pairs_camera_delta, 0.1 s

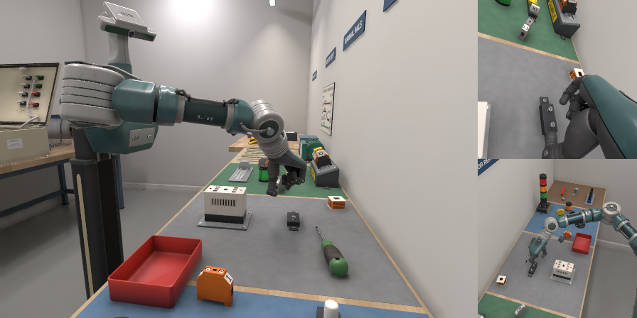R 111 88 692, 0 97 24, 67 -18 72, 29, tips 16 16 110, 16 77 110, 6 43 73, -10 42 62, -22 41 57. Base. Camera 302, 0 -98 -19

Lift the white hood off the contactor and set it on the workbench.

position x=-44 y=-33 z=+1 rotation rx=-1.0 ry=-12.2 rz=-2.2 grip=+21 thumb thumb_x=+0 thumb_y=-16 thumb_z=+13 index index_x=-1 index_y=+17 index_z=+15 middle middle_x=+0 middle_y=+0 middle_z=+1 ring ring_x=+0 ring_y=+0 ring_z=+2 little little_x=+0 little_y=+0 little_z=+1 | base forward=+0 left=+0 turn_left=+0.0
